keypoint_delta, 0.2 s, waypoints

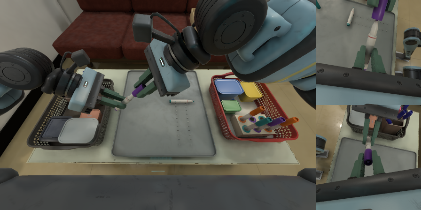R -46 223 177, -66 75 0, -32 -28 90, 18. L -115 288 175, 74 67 2, 2 1 -100, 15. Base. Head 0 60. Camera 468, 0 87 50, 100 0 0

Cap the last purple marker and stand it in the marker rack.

R489512499494495516505505484 L500500500500500515500500485 B500500500 E500500
